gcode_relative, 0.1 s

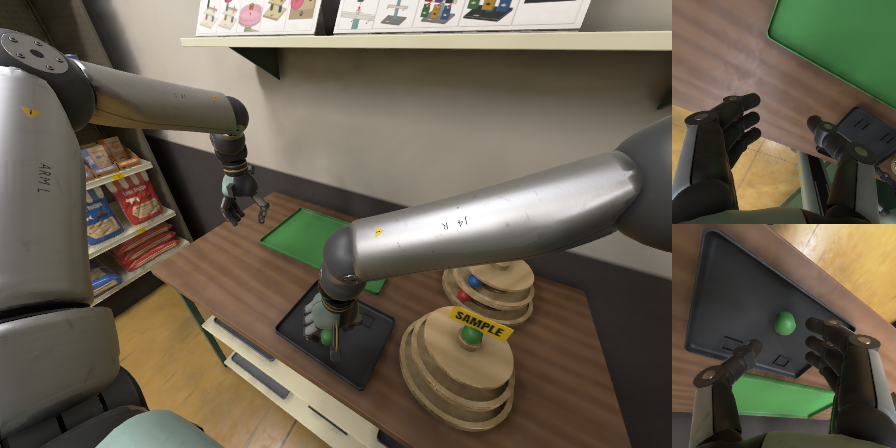R 404 175 86, 13 17 -98, -50 86 8, 49, tips 0 -34 145, 23 33 146, 0 33 147, -23 33 147. L 558 515 194, 1 0 -100, 28 -96 0, 55, tips 0 37 144, 23 -35 146, 0 -36 146, -23 -35 146. Base. Camera 134 40 607, 73 33 -60, 41 -91 0

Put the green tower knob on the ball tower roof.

T1 G91 G1 X0.1 Y0.1 Z-0.9 A0.0 B-0.1 C0.2 S50.1
T2 G91 G1 X0.0 Y0.0 Z0.0 A0.0 B0.0 C0.0 S55.2
